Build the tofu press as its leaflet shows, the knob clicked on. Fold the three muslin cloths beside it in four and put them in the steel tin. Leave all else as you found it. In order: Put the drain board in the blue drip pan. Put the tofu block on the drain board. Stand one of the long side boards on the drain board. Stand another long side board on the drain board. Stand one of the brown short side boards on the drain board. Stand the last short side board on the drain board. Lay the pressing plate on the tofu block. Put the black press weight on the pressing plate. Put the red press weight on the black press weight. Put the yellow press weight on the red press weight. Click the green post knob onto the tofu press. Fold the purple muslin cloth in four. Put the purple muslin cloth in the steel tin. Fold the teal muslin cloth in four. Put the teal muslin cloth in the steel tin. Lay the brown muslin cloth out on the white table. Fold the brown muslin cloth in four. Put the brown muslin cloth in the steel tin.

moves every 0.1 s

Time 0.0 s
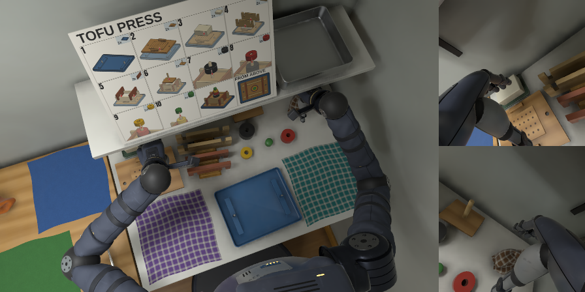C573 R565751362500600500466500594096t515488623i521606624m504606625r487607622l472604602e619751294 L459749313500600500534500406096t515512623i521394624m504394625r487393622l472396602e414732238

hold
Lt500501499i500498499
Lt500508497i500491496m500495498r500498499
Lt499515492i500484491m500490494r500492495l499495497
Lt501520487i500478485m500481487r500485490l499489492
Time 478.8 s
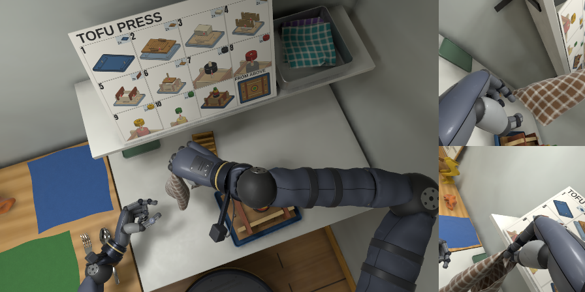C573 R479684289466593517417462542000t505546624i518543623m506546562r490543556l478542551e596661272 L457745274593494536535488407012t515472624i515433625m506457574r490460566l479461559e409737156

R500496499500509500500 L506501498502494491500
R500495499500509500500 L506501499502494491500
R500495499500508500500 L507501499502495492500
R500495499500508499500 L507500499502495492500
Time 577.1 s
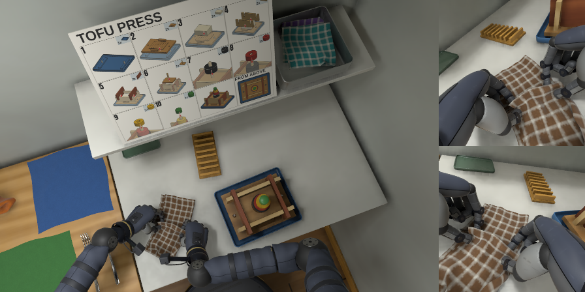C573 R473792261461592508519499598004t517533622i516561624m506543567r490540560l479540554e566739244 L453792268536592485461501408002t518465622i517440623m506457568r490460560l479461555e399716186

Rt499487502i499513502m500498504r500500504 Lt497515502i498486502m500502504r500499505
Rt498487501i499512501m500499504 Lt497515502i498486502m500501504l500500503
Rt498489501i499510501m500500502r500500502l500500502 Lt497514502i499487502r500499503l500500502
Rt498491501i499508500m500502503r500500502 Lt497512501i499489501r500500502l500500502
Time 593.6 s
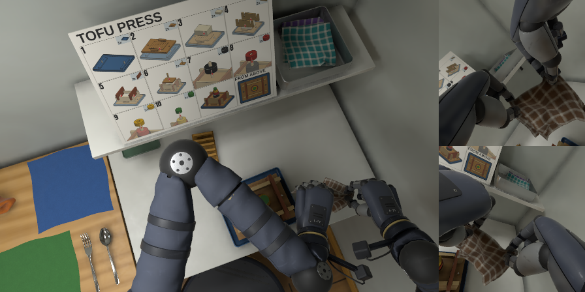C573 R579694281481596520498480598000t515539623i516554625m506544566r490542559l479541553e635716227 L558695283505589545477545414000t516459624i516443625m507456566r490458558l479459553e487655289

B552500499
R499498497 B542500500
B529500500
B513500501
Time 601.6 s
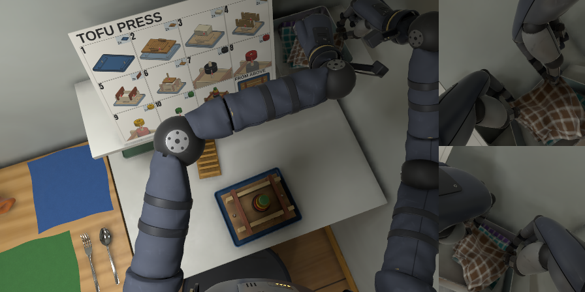C573 R575672373476596514469479593000t516539624i517554625m506544566r490542559l479541553e617682288 L554672368491589545503545411000t515459624i516444625m507456566r490458559l479459553e484647294

hold
hold
R499502500 L500502500
R499506500 L500506500
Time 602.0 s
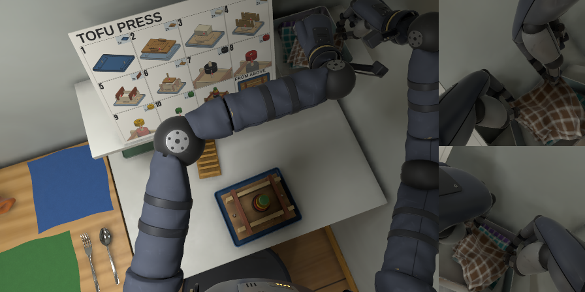C573 R575672373476596514469479593000t516539624i517554625m506544566r490542559l479541553e617683288 L554672368491589545503545411000t515459624i516444625m507456566r490458559l479459553e484647294

R500509500 L500509500
R501511500 L500511500
R500511501 L500512501
R499511503 L499511502
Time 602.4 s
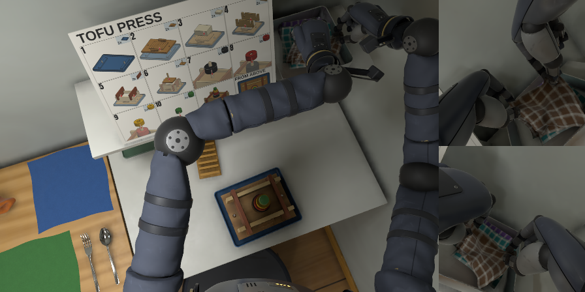C573 R575677373476596514469479593000t516539624i517554625m506544566r490542559l479541553e617686287 L554677369491589545503545411000t515459624i516444625m507456566r490458559l479459553e484650295

R499510506 L498510505e500503501
R498509508 L498509508e501502500
R497507510 L498507510
R497507511 L497506511
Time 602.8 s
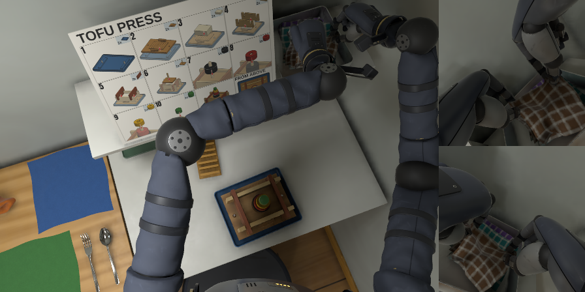C573 R574681377476596514469479593000t516539624i517554625m506544566r490542559l479541553e616687288 L553681372491589545503545411000t515459624i516444625m507456566r490458559l479459553e484651295

R498506512 L498506512
R498506511 L497506512e502510502
R497506511 L498506511e502513502
R497507511 L497507510e501512502
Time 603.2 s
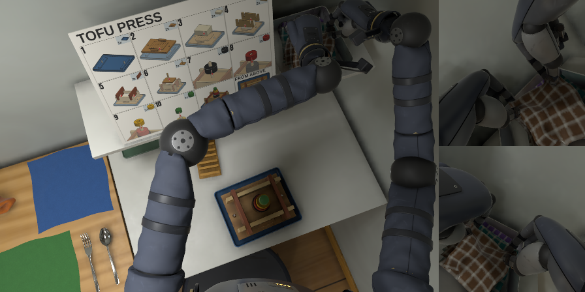C573 R573683382475596514469479593000t516539624i517554625m506544566r490542559l479541553e612685289 L553683377491589545503545411000t515459624i516444625m507456566r490458559l479459553e485655296

R498508510 L497508510
R498507509 L498508510
R498507509 L498508509
R498507509 L498508508
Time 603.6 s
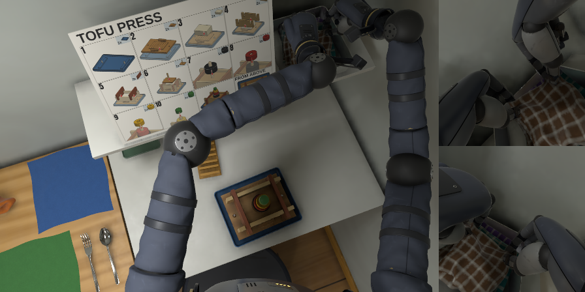C573 R572687386476596514469479593000t516539624i517554625m506544566r490542559l479541553e609685290 L551687382491589545503545411000t515459624i516444625m507456566r490458559l479459553e486659296

R498508508 L498507508
R498508507 L498507507
R499507506 L499507506
R499506505 L499506506
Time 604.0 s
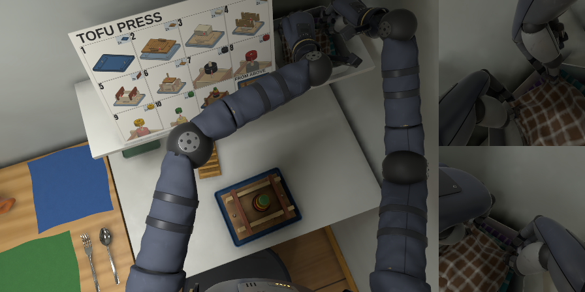C573 R571690389476596514469479593000t516539624i517554625m506544566r490542559l479541553e607684291 L551690385491589545503545411000t515459624i516444625m507456566r490458559l479459553e488661296

R499505504 L499505504
R499503503 L499504503
R499502502
hold
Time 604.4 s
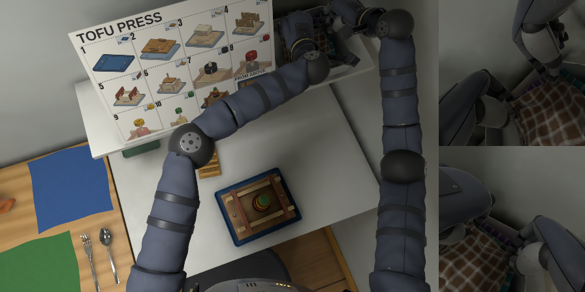C573 R571692391476596514469479593000t516539624i517554625m506544566r490542559l479541553e606684291 L551692386491589545503545411000t515459624i516444625m507456566r490458559l479459553e488662296

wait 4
L500499500
hold
hold
hold
R500499501t500503499i500497499m500500501r500500501l500500501 L500500501t500496499i500504499m500500501r500500501l500500501
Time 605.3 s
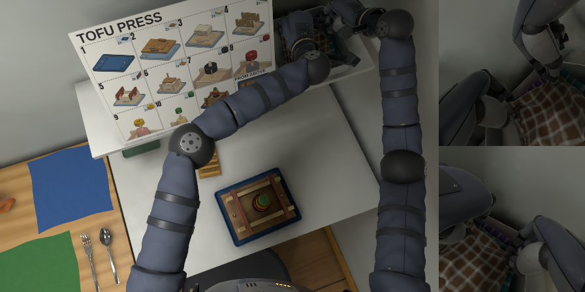C573 R571692391476596514469479593000t516539624i517554625m506544566r490542559l479541553e606684291 L551691386491589545503545411000t515459624i516444625m507456566r490458559l479459553e488662296

R499499503t500498500i499502500m500499503r500500502l501499502 L499500503t500502500i500499500m500500502r500501503
R498500505t500492500i499508500m500500504r500497504l500499503 L499500505t500509500i499494500m500503505r500501505l501501505
R498500506t500490501i499510501m500501504r500498504l500500503 L498500506t500511500i499492500m500502505r500500504l500501505
R498499506m500501504r500498504l500500503 L499499506t500510500r500499503l500501504
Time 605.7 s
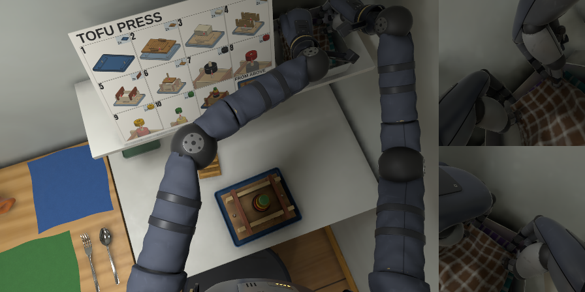C573 R571691393476596514469479593006t515532624i516562625m506545570r490540563l478540556e604682292 L550691388491589545503545411005t515468624i515438625m507458571r490459563l478461558e489662296

R498498506i499504500m500500502r500500502 L498498506m499500502r500500502
R499495505m500500502r500500502 L499496505t500502500m499499502l501500501
R500492503t500499500i500502500m500499501l500500501 L499493504t500501500i500499500
R499489501i500502500r500501502 L500488501r500501501
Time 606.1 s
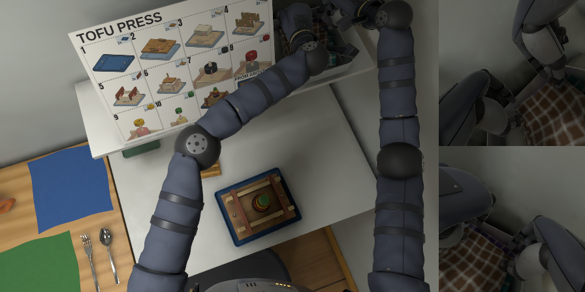C573 R570689395476596514469479593010t515529625i515564625m506544573r490540565l478540558e601678293 L550689390491589545503545411010t515471624i515435625m506457573r490459565l479461559e491662296

R500484499m500499501l500499501 L500484499m500499501
R501480497 L501480496
R501478494 L501478494
R502476491 L501476490
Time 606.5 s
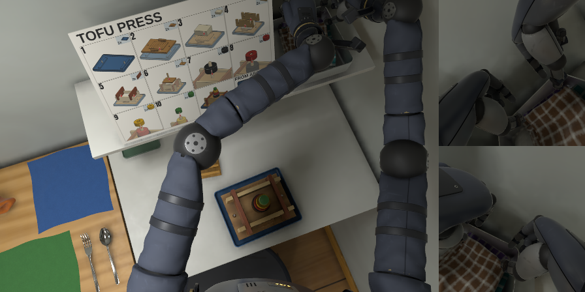C573 R570682394476596514469479593010t515529624i515565625m506544574r490540566l478539559e601674294 L550682389491589545503545411011t515471624i515435625m506456574r490460566l479461559e491658295

R503475487 L502475487e495483498
R503477482 L503477483
R504480478 L504480479
R505485476499500500500 L505485476
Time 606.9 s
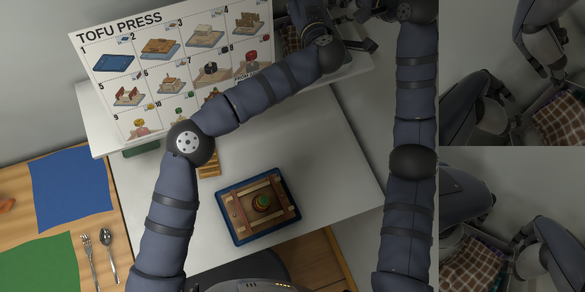C573 R572672387476596514470479593010t515529624i515565625m506544574r490540566l478539559e606674292 L551672382491589545503546411011t515471624i515435625m506456574r490460566l479461559e488652294

R506490476 L506489475
R505495477 L505493477
R504497480 L504497481
R502498488 L502499489
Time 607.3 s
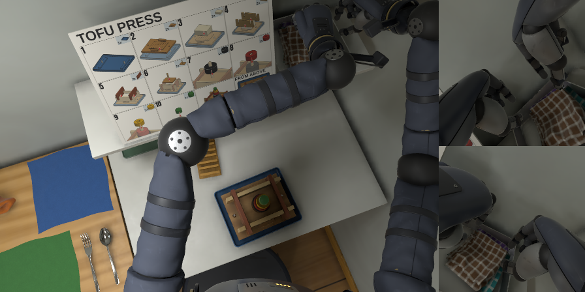C573 R574669376476596514470479593010t515529624i515565625m506544574r490540566l478539559e613679290 L554669372491589545503546411011t515471624i515435625m506456574r490460566l479461559e485649294

hold
L499500500
hold
hold
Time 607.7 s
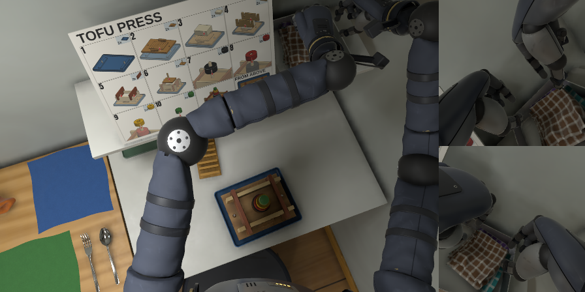C573 R574669376476596513470479593010t515529624i515565625m506544574r490540566l478539559e613679290 L554669371491589545503545411011t515471624i515435625m506456574r490460566l479461559e485649294

hold
R501500498t500492500i500507500 L500500497t500507500i500493500
R501500496 L500500495
R502501492e509503496 L500500492e497496499
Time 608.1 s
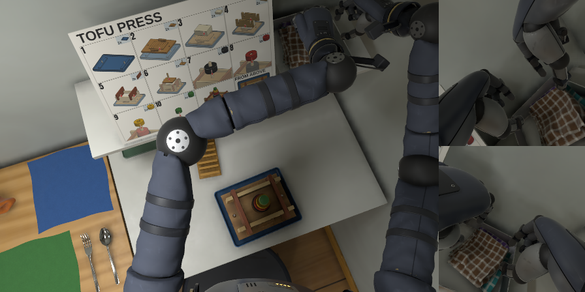C573 R575669375476596513470479593020t515522625i516571625m506544574r490540566l478539559e614679289 L554669370491589545503545411019t515477624i515429625m506456574r490460566l479461559e485649294

R503501488 L501501489e496495499
R505501484 L501501483
R506500481 L501501479
R506502477 L501501476
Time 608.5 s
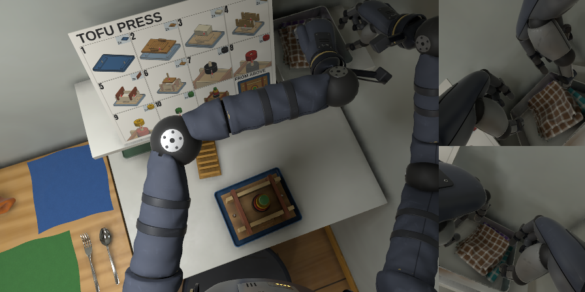C573 R576670369476596514470479593022t515521624i516572625m506544574r490540566l478539559e619683287 L554669364491589545503546411021t515478624i515428625m506456574r490460566l479461559e482648294

R507502474 L501502473
R508502473 L502502471
R508501472 L502502470e496495499
R508502471 L502502470e497493498
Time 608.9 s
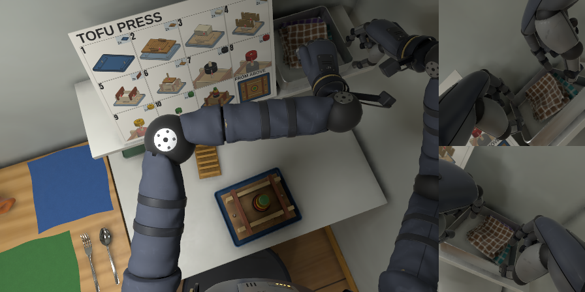C573 R580670356476596514470479593022t515521624i516572625m506544574r490540566l478539559e626688282 L555670350492589545503546411021t515478624i515428625m506456574r490460566l479461559e480646294

R508502472t500496500i500504500 L501502471t500505501i500496500
R508504473t500488500i500513500 L500503472t500513501i500487500
R508505475499501500500t500484500i500516500 L498505474499501500500t500517500i499484500
R508509477499502500500 L493509477498503499500
